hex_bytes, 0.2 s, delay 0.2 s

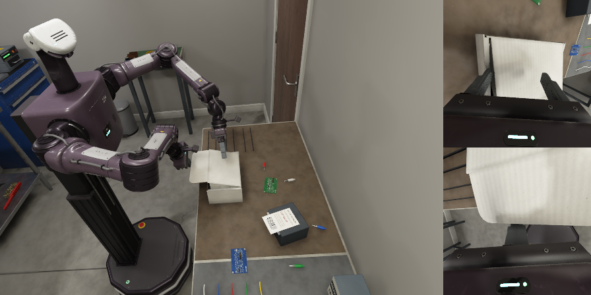R -221 827 841, 22 92 34, 1 34 -94, 0. L -61 802 872, 9 85 -51, 1 -52 -86, 91. Base. Camera 929, -6 66 75, 100 9 0

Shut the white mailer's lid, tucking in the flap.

9007F581A800800800FD68017F17D173C8017EF2B0800800800
